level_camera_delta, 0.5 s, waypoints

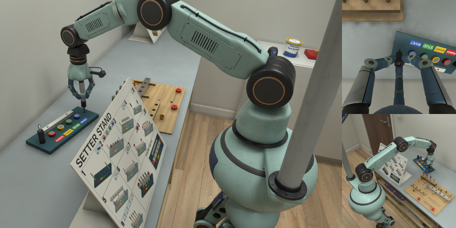R -294 594 958, 3 100 0, -65 2 -76, 14, tips 0 -15 146, 13 7 146, -13 8 146. Base. Camera 688, 6 56 83, 99 -10 0

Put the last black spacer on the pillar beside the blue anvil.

R500529500500500500486t500507497i490494495m510496495 B500500500
